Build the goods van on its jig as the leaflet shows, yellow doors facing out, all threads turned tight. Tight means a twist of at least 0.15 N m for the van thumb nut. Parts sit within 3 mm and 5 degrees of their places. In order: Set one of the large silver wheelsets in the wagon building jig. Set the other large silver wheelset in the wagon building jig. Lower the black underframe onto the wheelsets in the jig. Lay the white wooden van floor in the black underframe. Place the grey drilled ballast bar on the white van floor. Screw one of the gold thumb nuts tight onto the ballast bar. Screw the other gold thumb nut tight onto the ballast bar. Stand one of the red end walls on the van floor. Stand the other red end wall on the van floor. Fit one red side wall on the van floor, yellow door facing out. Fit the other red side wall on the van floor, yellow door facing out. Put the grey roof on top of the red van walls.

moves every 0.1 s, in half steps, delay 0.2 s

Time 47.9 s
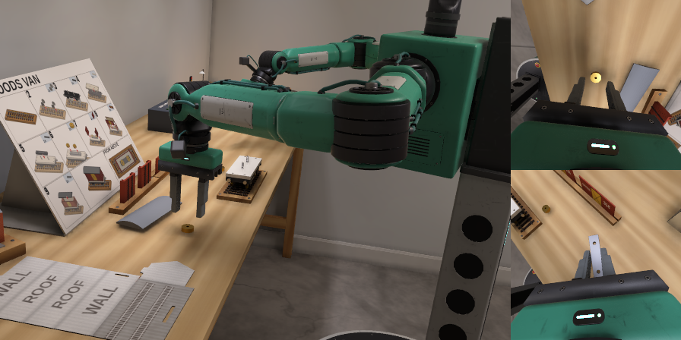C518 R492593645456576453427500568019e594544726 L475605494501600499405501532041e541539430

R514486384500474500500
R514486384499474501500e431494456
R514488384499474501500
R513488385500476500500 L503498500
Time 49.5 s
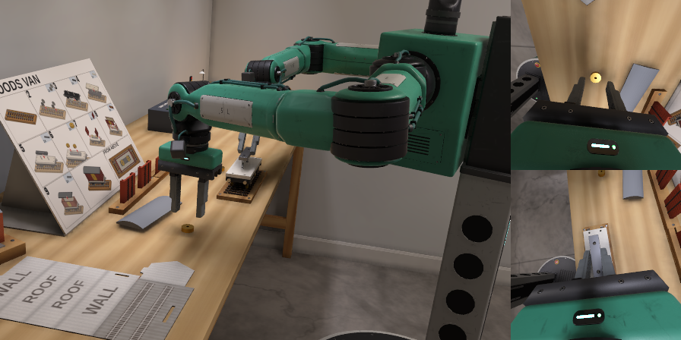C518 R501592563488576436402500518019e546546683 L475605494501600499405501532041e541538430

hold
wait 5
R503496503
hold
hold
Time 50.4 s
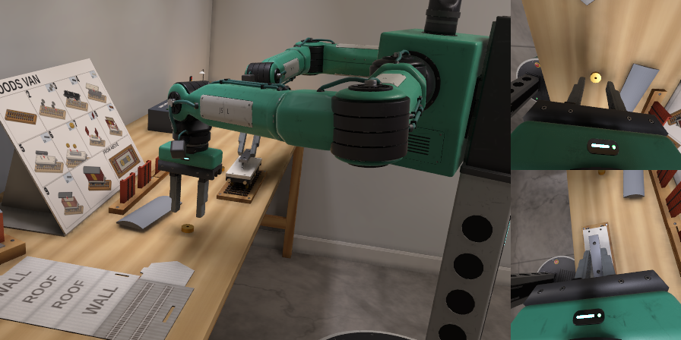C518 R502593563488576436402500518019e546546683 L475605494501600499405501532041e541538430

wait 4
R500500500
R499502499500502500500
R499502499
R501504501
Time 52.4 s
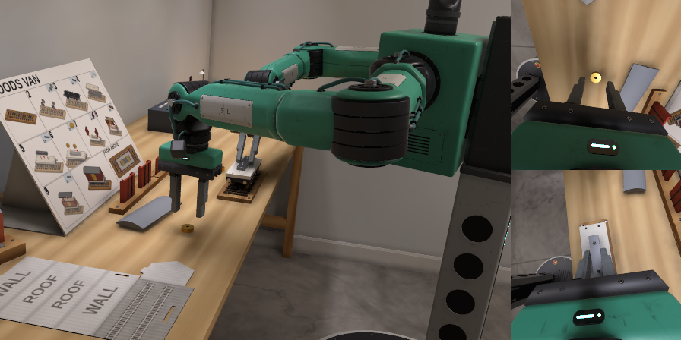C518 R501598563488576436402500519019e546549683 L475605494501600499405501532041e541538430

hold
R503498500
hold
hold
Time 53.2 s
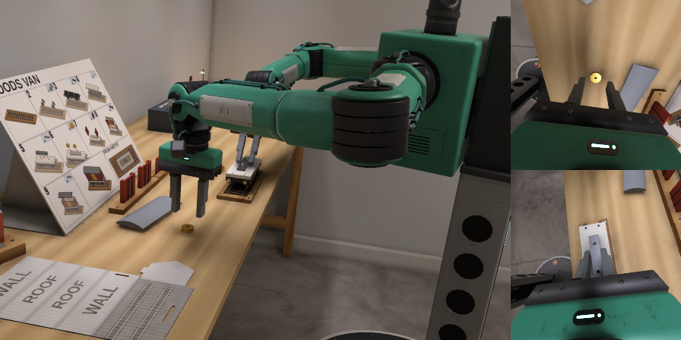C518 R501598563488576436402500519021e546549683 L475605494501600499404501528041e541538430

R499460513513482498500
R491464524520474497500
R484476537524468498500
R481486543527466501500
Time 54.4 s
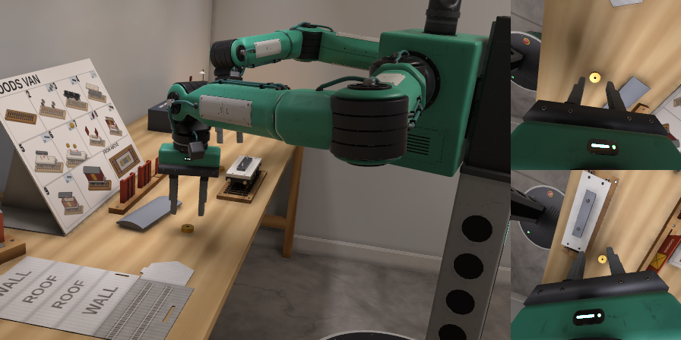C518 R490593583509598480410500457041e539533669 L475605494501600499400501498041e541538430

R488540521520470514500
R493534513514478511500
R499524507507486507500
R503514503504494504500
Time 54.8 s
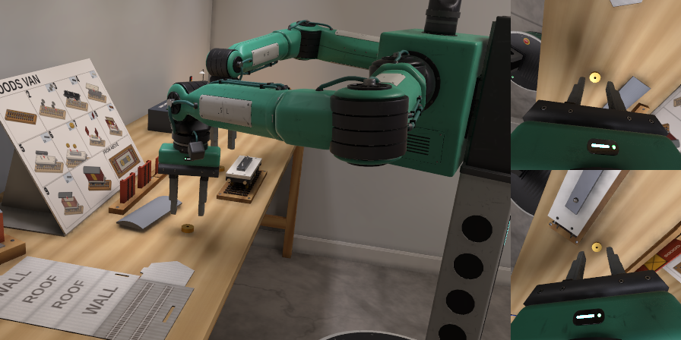C518 R485601589502600498423500437041e538533665 L475605494501600499400501498041e541538430

R501506501
hold
R503498500
hold
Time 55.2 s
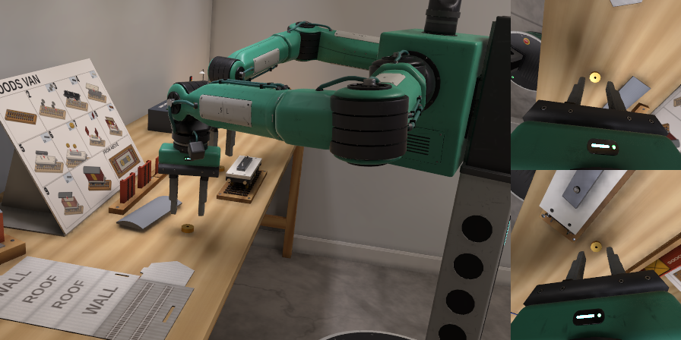C518 R485604589500600501426500433041e538533665 L475605494501600499400501498041e541538430

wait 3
L503498503
hold
L504496501
hold
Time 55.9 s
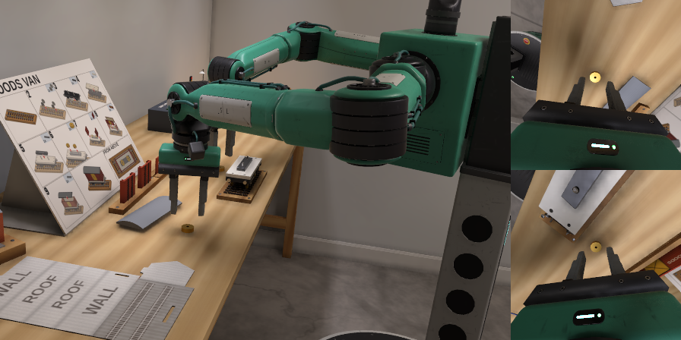C518 R485604589500600500426500433041e538533665 L475605495501600499400501498041e541538430

hold
hold
R503510503
R503522503497500500500
R501530501
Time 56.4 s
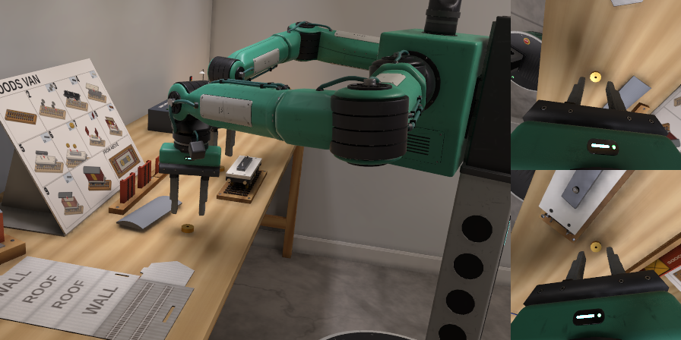C518 R485604589500600500426500433041e538534665 L475604495501600499400501498041e541538430

R503532500
R503528500
R503518500
R503508500
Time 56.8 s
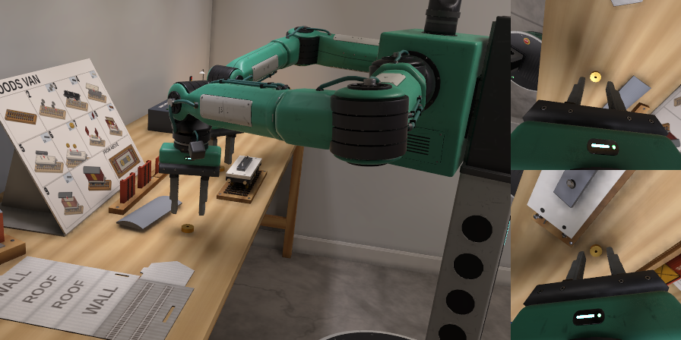C518 R485611589500600499426500433041e538538665 L475605495501600499400501498041e541538430

hold
hold
R504498501500500500478
hold
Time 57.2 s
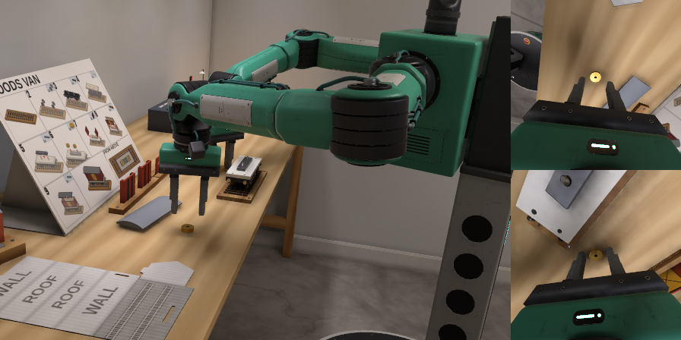C518 R485613589500600499426499433041e538539665 L475604495501600499400501498041e541538430

hold
R501498501
hold
hold
hold
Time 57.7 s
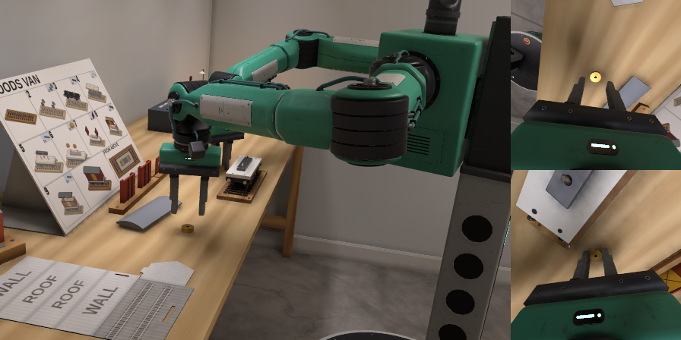C518 R485614589500600499426500433024e538539665 L475605495501600499400501498041e541538430

R503482500
R503460500
R503430500
R503406500
R503406500
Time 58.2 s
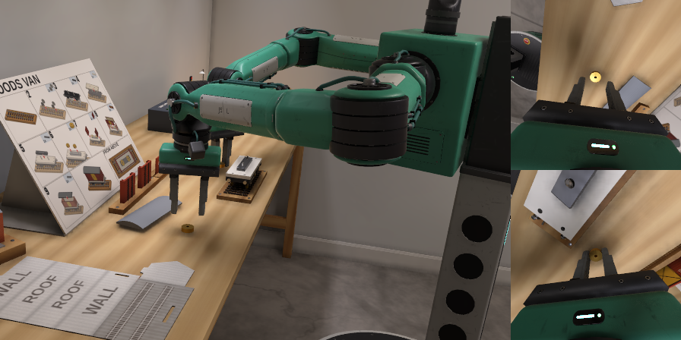C518 R485610589500600499426499433024e538536665 L475605495501600499400501498041e541538430

R503418503
R503442503
R501464501 L501498501
R501484501
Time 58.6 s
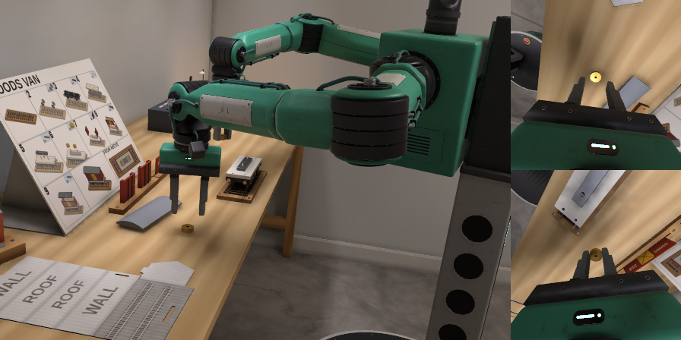C518 R485589589500600499426499433024e539525666 L475604494501600499400501498041e541538430

hold
hold
hold
B499501500
B492506500
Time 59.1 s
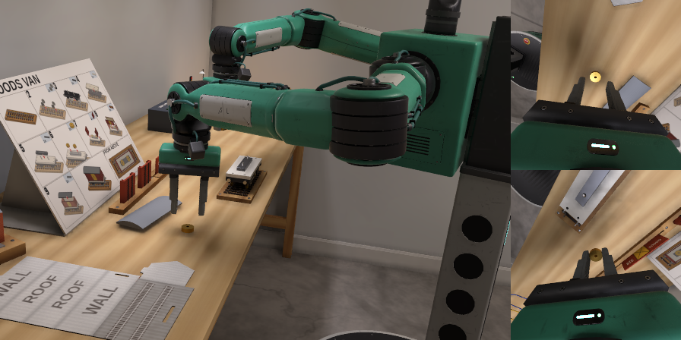C518 R485586589500600499426500433024e539524666 L475605495501600499400501498041e541538430

B481516500
B472524500
B470525500
B475520500
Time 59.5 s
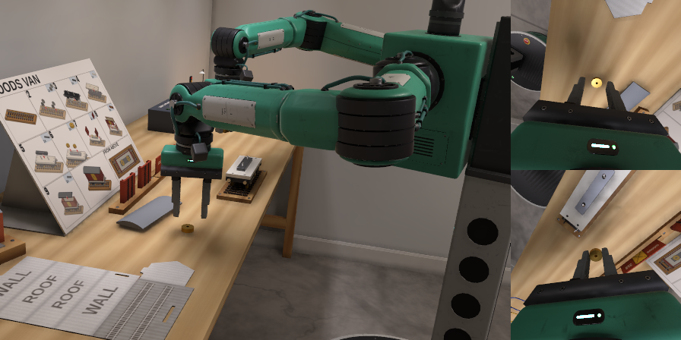C518 R488586584500600499425499433024e541524661 L477604489501600499400501498041e543538425

B487510500
hold
hold
hold
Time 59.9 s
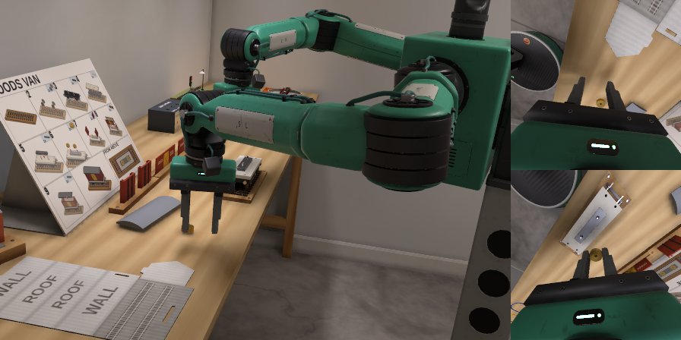C518 R492586572500600500426500433024e547524649 L482605477501600499400501498041e547538413

hold
hold
hold
hold
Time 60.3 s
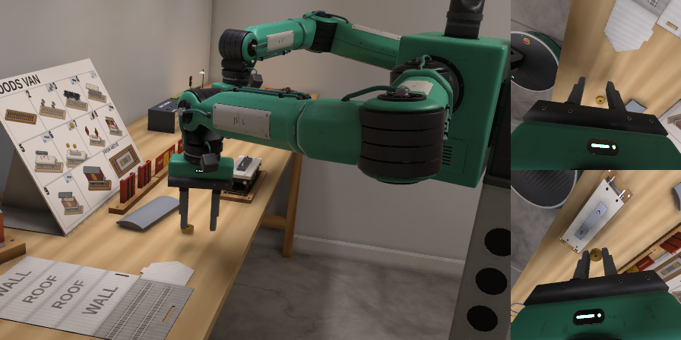C518 R492586572500600500426500433024e546524649 L482605477501600499400501498041e548538413

hold
hold
R513502498500466500500 L493480521500516500500
R523504497500430500500 L484468546500532500500
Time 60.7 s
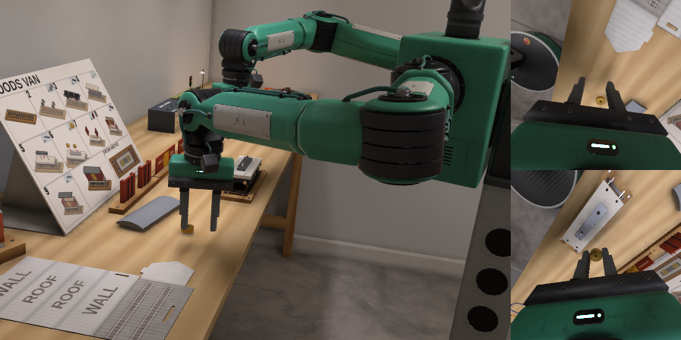C518 R492586573500600499426500433024e546524649 L482605478501600499400501498041e548538413

R523506500500420500500 L477482564500538500500
R521506501500420500500 L475502570500538500500
R521504498500420500500 L480514553500530500500
R521504498500420500500 L489516529501516501500
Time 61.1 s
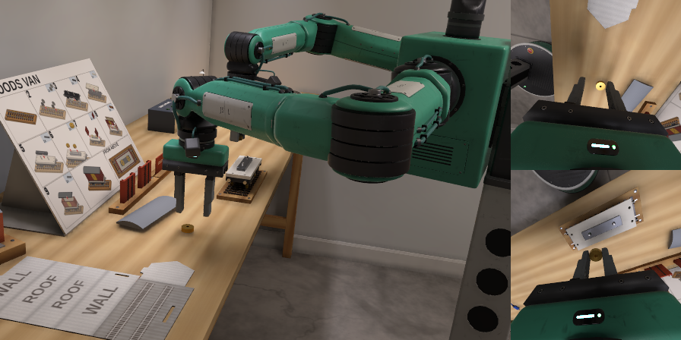C518 R496587572500600499466499406024e547526651 L478601488501600499402501521041e539539417

R521506498500418500500 L499510513501506501500
R521506498500418500500 L503504503
R518510498501420501500 L503502500
R514516500501426501500
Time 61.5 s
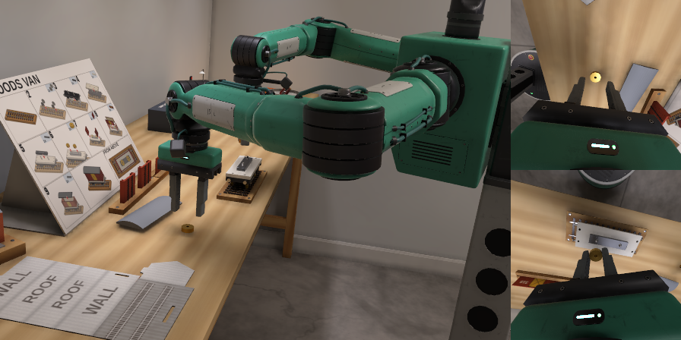C518 R500589572500600499536499407024e547529653 L475604494501600499405501532041e531540421

R511520500500450500500
R508520500500476500500
R504512501500492500500
R501506501
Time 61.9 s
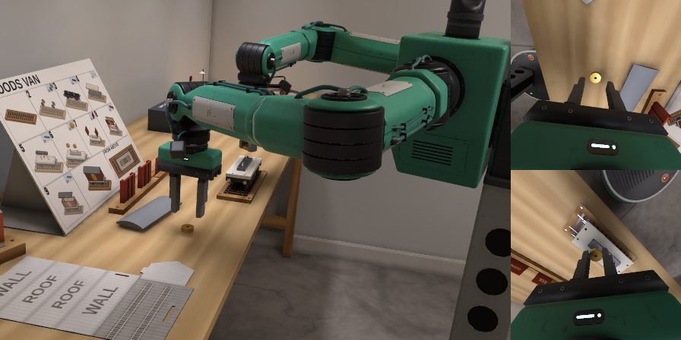C518 R502594572500600500569500427024e547532654 L475605494501600499405501532041e531540421

hold
hold
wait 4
R504500501
R506504500
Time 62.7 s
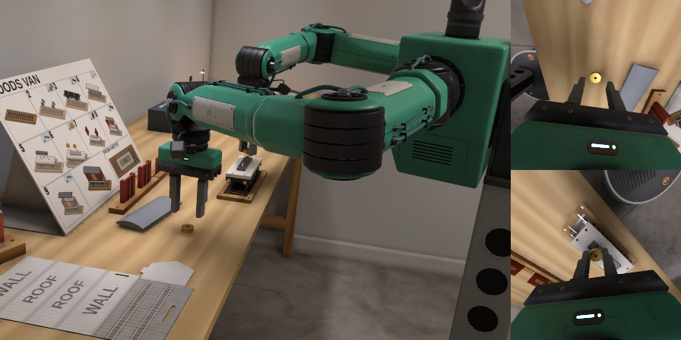C518 R502595572500600500569500428024e547533654 L475605494501600499405501532041e531540421

R504506498
hold
R501500501
R503502503
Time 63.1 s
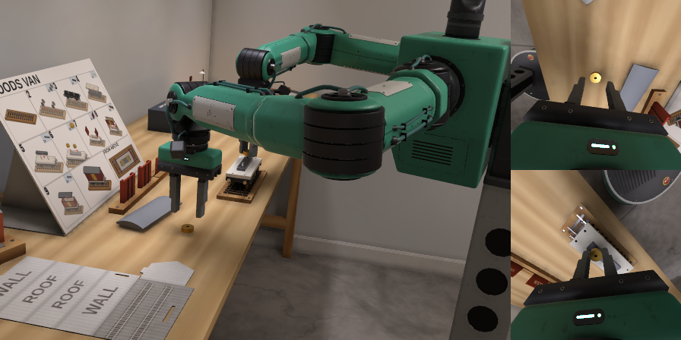C518 R502596571500600500569500428024e547534654 L475605494501600499405501532041e531540421

R504504501
R503504500
R503504500
R503506500
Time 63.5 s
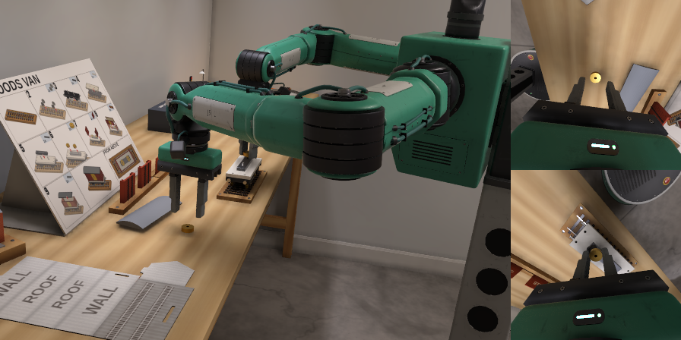C518 R503597572500600500569500428024e547534654 L475605494501600499405501532041e531540421

R503506500
R503498500
hold
hold
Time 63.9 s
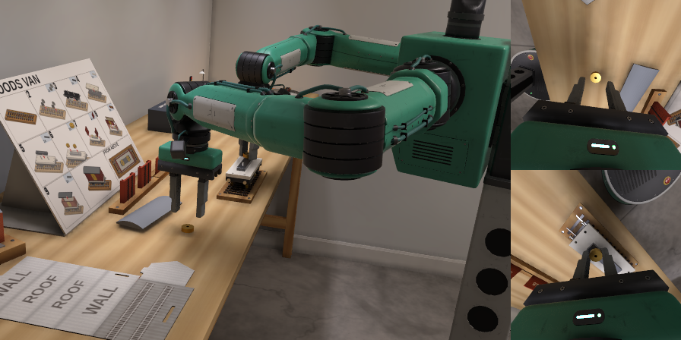C518 R503598572500600500569500428024e547535654 L475605494501600499405501532041e531540421

hold
hold
hold
R503498500500516500500
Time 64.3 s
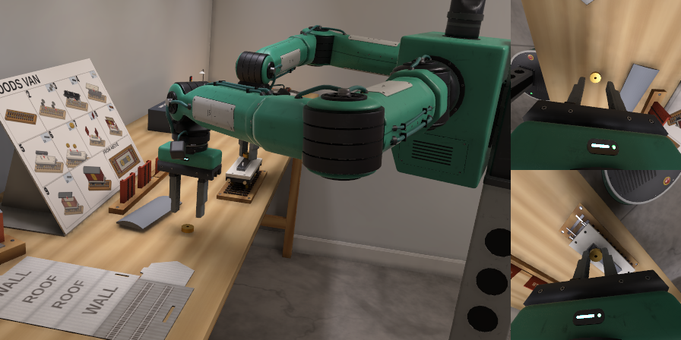C518 R503598572500600500569500428024e547535654 L475605494501600499405501532041e531540421

R503498500500536500500
R503498500500566500500
R503498500500592500500
R503498500499604501500
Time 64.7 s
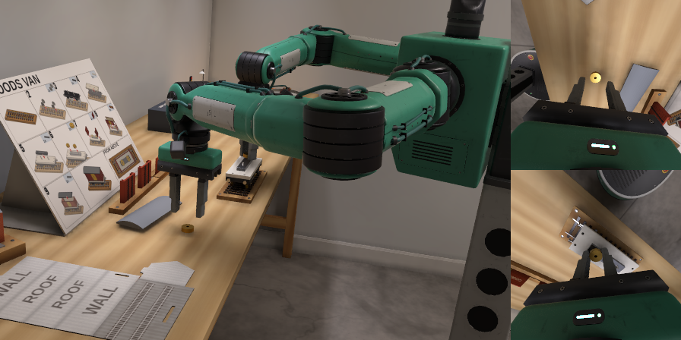C518 R503598572500600500546500411024e547534653 L475605494501600499405501532041e531540421

R503498500499602501500
R503498500500576500500
R503498500500550500500
R503498500500538500500
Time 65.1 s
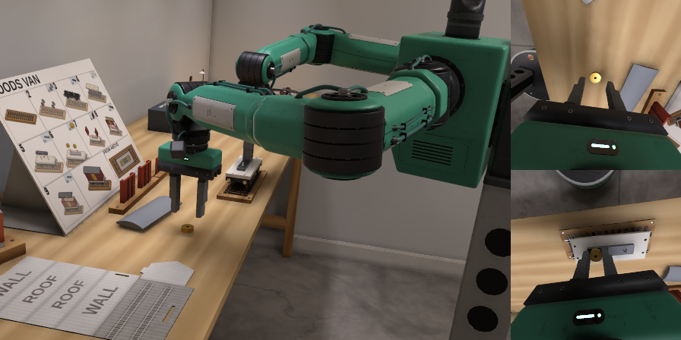C518 R503598572500600500476500403024e547534653 L475605494501600499405501532041e531540421

R501498501500536500500
R501498501499534501500
R503498500500540503500
R503498500501566501500
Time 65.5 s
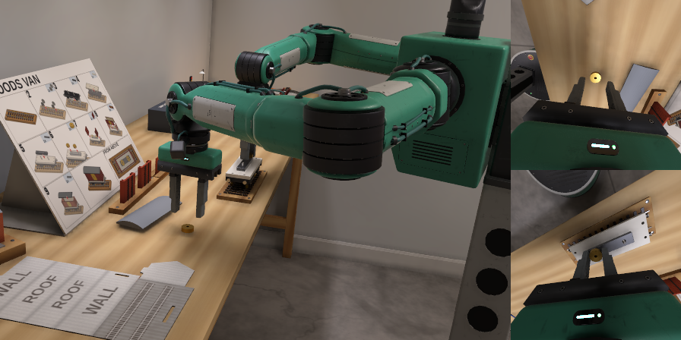C518 R502598572500600499450500414024e547533654 L475605494501600499405501532041e531540421

R503498500500592500500
R503498500500604500500
R503498500499608501500e500488497
R503498500499608501500
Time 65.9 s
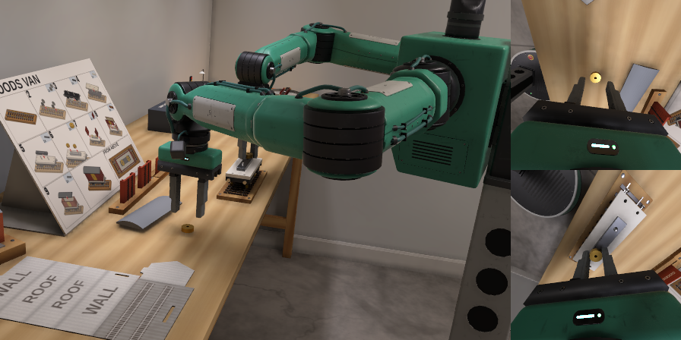C518 R503598572501600500408500460024e547532653 L475605494501600499405501532041e531540421

R501498499500608500500
R501498499500608500500
R503498500501608501500
R503498500501608501500
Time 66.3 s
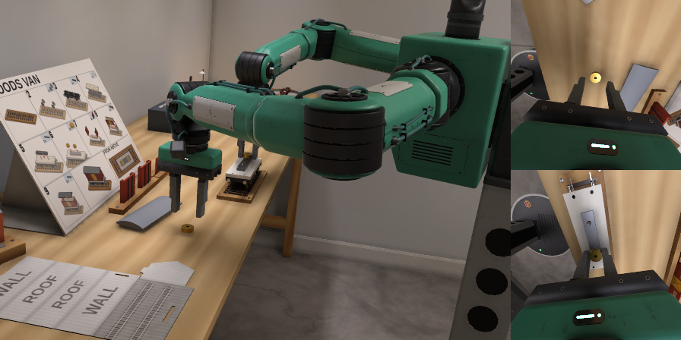C518 R502598572501600500409501541024e547530653 L475605494501600499405501532041e531540421

R503498500500476500500
hold
hold
hold
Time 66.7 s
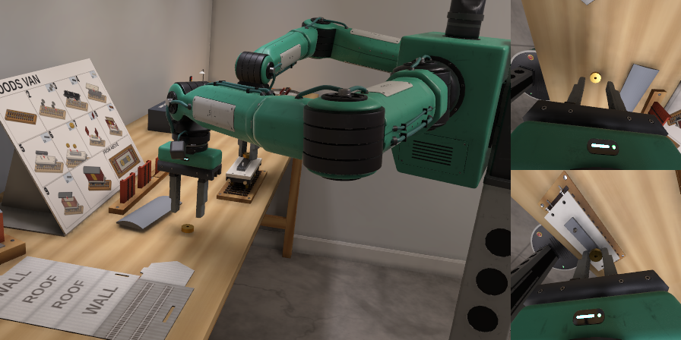C518 R503598572500600500415500552024e547529653 L475605494501600499405501532041e531540421

hold
R503498500500500500490
R503500500500504500500
R503500500499520501500
R503500500500540500500
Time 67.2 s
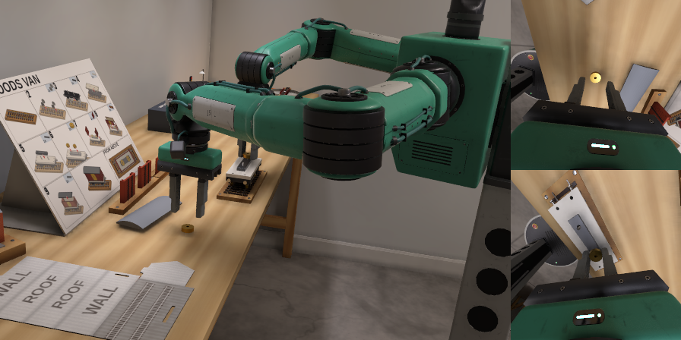C518 R503598572501600500414500551023e547529653 L475605494501600499405501532041e531540421

R503500500500548500500
R503500500500546500500
R503500500500530500500
hold
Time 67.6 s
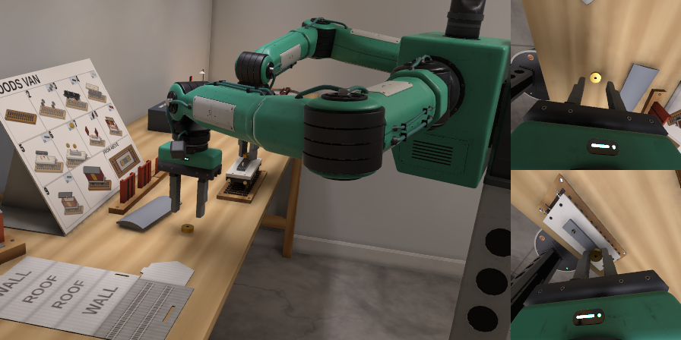C518 R503598572501600500433500574023e547529653 L475605494501600499405501532041e531540421

hold
R503498500500514500505
R503498500500534500500
R503498500500560500500
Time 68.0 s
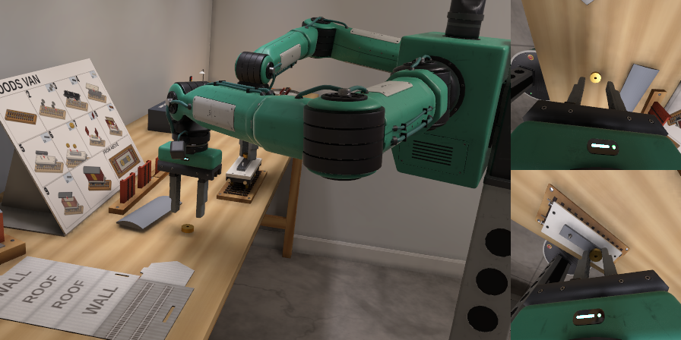C518 R503598572501600500441501581023e547528653 L475605494501600499405501532041e531540421

R503498500501582501500
R503498500501590501500
R503498500500592500500
R501498501500592500500e501484496
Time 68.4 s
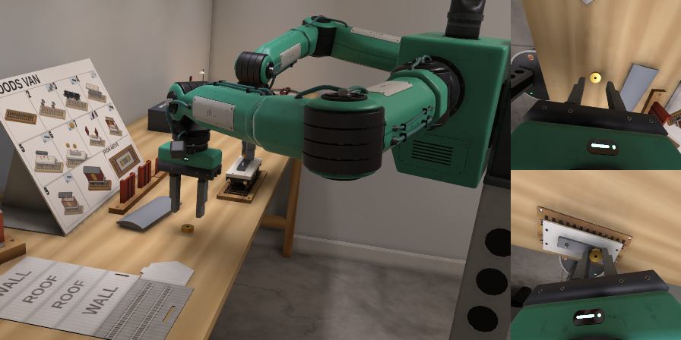C518 R503598572501600500488500599024e547527652 L475605494501600499405501532041e531540421

R501498501501592501500
R503498500501592501500
R503496500500592500500
R503496500500592500500
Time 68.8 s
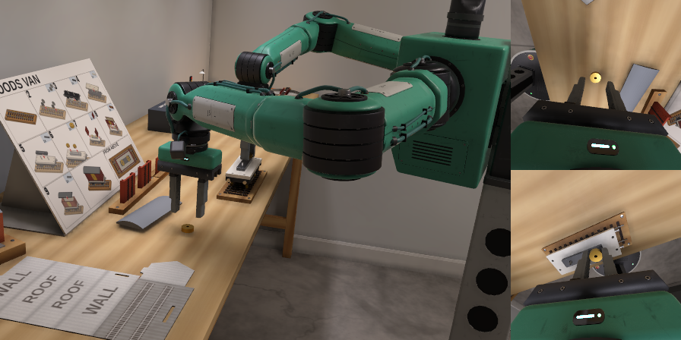C518 R502598572500600500555500583024e547523652 L475605494501600499405501532041e531540421

R503498500500592500500
R503498500500592500500
R503496500500586500500
R503496500501554501500
